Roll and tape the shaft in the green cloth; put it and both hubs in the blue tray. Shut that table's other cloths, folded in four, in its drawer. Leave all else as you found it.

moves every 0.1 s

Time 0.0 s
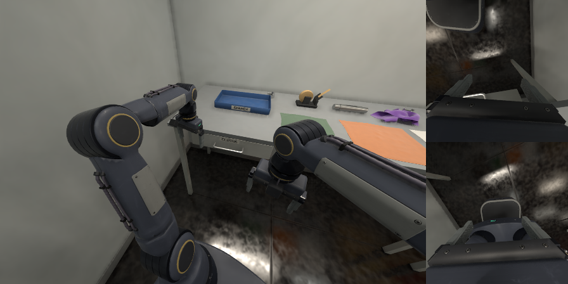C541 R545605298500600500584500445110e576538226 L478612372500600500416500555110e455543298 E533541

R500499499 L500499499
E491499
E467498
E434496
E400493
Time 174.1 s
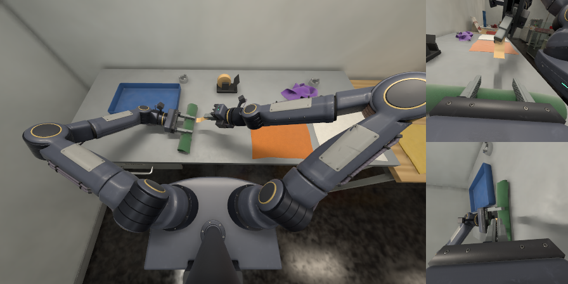C564 R495631343426554541557582495002e600557297 L479649343597524492492500400070e382596293 E500563

L500500499
hold
hold
L499500500
L497499500
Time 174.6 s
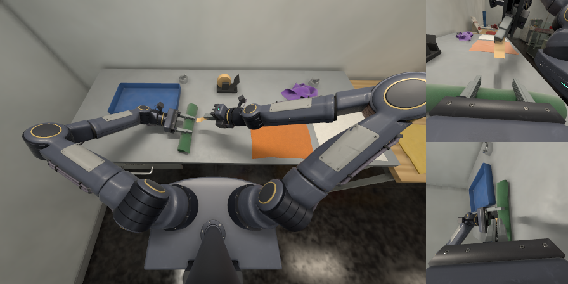C564 R495631343426554541557582495002e600557297 L479649343597524492491500400070e382596293 E500563

L495499500
L495499499
L495499499
L495499500
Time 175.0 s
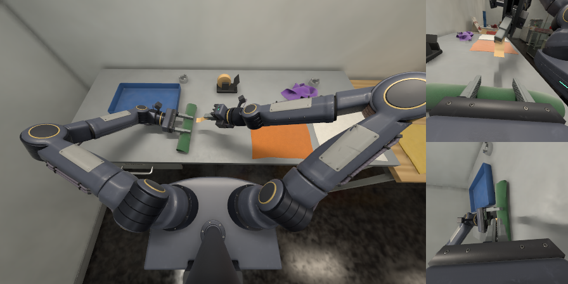C564 R495631343426554541557582495002e600557297 L477648343597524492492500400070e381595292 E500563

L495499500
L495499499
L495499499
L495499500
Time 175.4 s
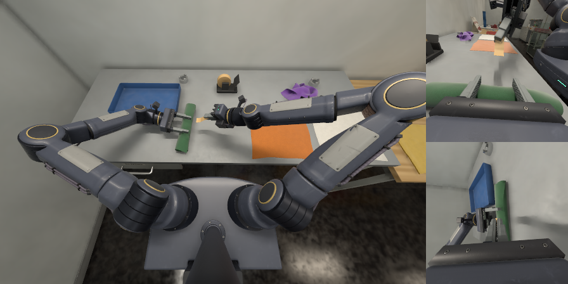C564 R495631343426554541557582495002e600557297 L474648343597524492491500400070e381595291 E500563

L495499500
L495499500
L495500500
L495500500e497503496
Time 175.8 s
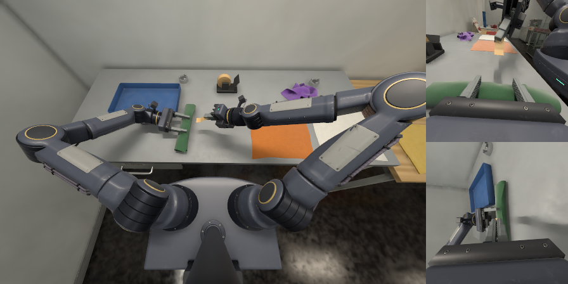C564 R495631343426554541557582495002e600557297 L472648344597524492491500400070e381595290 E500563

Le498504498
hold
hold
hold
R496501500
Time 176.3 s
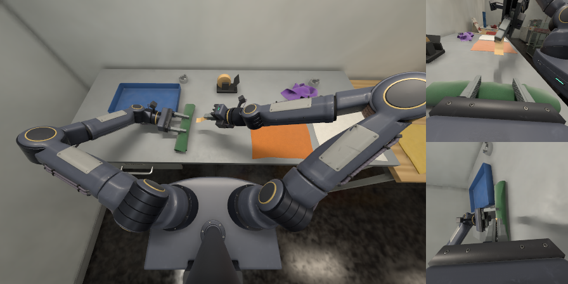C563 R495631343426554541557582495002e600557297 L472648344597524492491501400070e380596290 E500563

R492503500500500501500
R486505501
R482507502500500502500
R480508503
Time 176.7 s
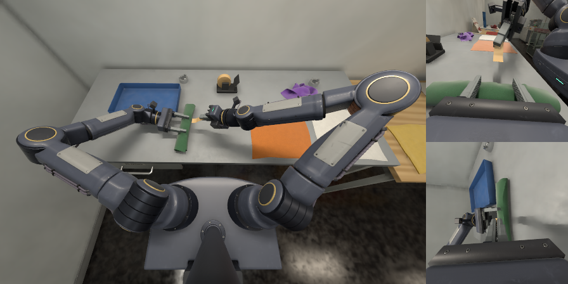C563 R488634344425553540556583495002e598561304 L472648344597524492491501400070e380596290 E500563

R480508503500500502500
R480507502501501502500
R481508502501501502500
R485508502500500502500
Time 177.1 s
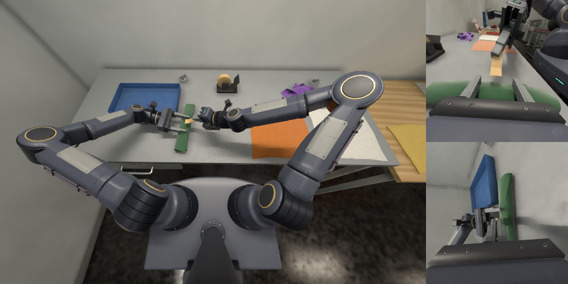C564 R480638346424551541554584495002e593569313 L472648344597524492491501400070e380596290 E500563

R489508501500500502500
R493506500
R497505500501500501500
R498505499
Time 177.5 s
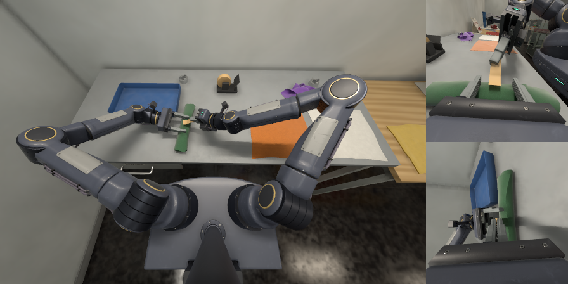C564 R477641346423549541552585496002e592575318 L472648344597524492491501400070e380596290 E500563

R499505499500500501500
R499505499500500501500
R500506500500500502500
R499506500
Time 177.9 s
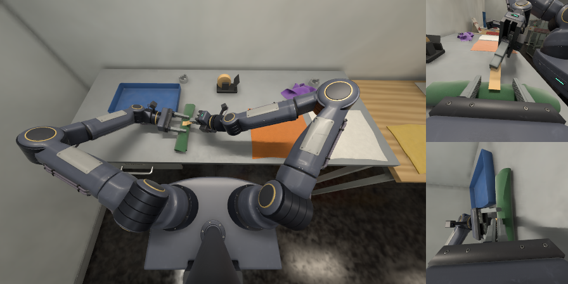C564 R477643346422548541551586495002e592580320 L472648344597524492491501400070e380596290 E500563

R499506499
R499505499500500501500
R500505499
hold
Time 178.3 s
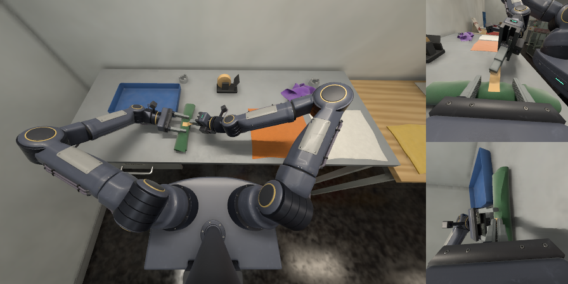C564 R476646346422547541550587495002e593584321 L472648344597524492491501400070e380596290 E500563

hold
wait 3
R502501499
R503502499
R504503499
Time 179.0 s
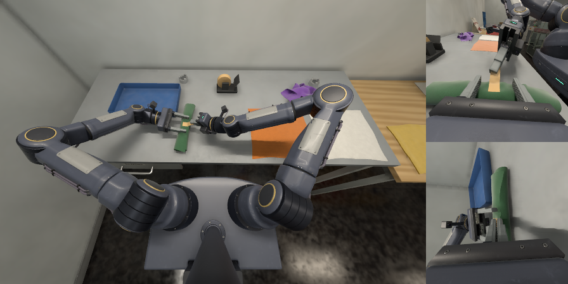C564 R477646346422547541550587495002e593585321 L472648344597524492491501400070e380596290 E500563

R504503499
R504503499
R504503499
R503504499500500499500
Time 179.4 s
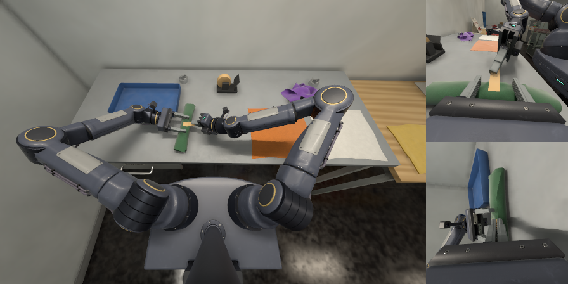C564 R478648346422547541550587495002e595587321 L472648344597524492491501400070e380596290 E500563

R502504499
R501504499500500498500
R501505499500500497500
R500505499500500497500
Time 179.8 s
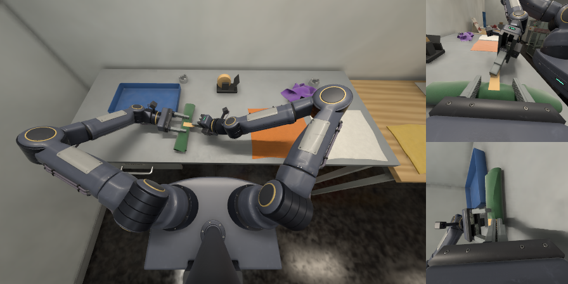C564 R479650346423550541553585495002e594585321 L472648344597524492491501400070e380596290 E500563

R499505499500500497500
R498504499
R499504499500500498500
R499504499500500497500
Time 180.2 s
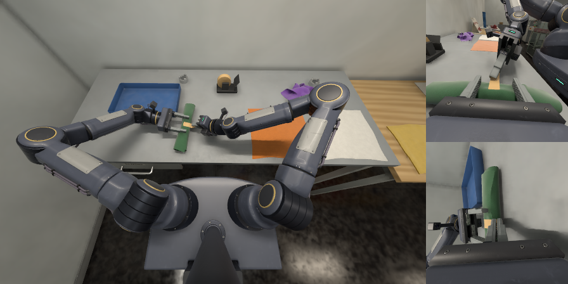C564 R478652346425552541555583495002e591584322 L472648344597524492491501400070e380596290 E500563

R498503500
R498502500500500498500
R499502499499500498500
R500501499
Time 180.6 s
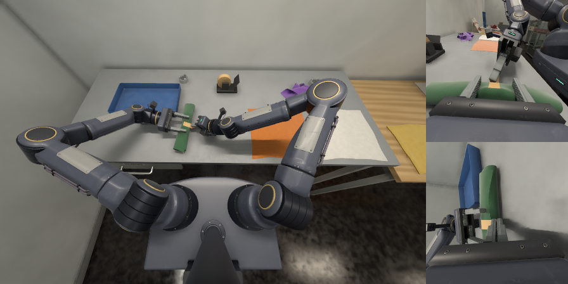C564 R477653346427555541558581495002e588582323 L472648344597524492491501400070e380596290 E500563

hold
hold
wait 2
R500500499501500500514
hold
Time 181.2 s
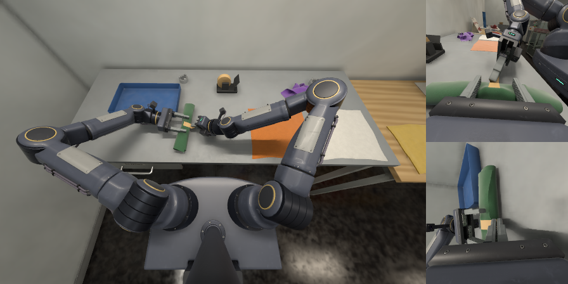C564 R477654346427555541558581495002e587582323 L472648344597524492491501400070e380596290 E500563

R500499499500500500500
R501499499
hold
hold
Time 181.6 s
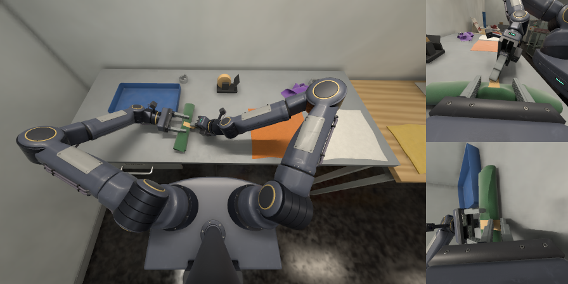C564 R477654346427555541558581495015e587582323 L472648344597524492491501400070e380596290 E500563

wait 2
R503498498
R505497497
R507496496
R507495495
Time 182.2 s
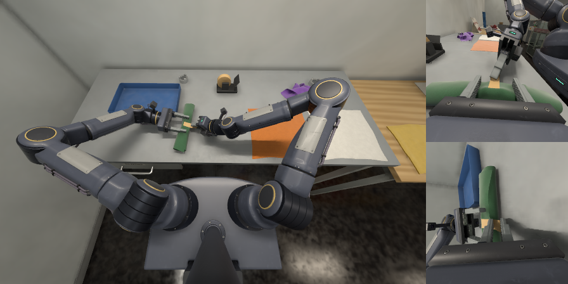C564 R479653345427555541558581495015e589581322 L472648344597524492491501400070e380596290 E500563

R508495495
R508495496
R508496496
R508496496
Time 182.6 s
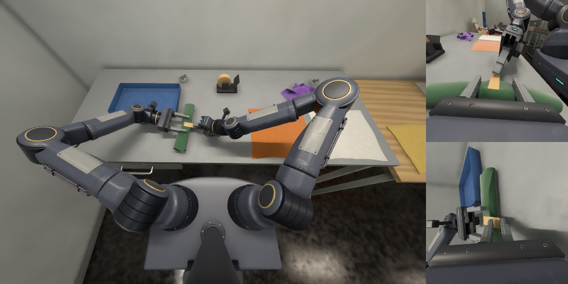C564 R482651344427555541558581495015e592578319 L472648344597524492491501400070e380596290 E500563

R507495496
R506496496
R504497497
hold
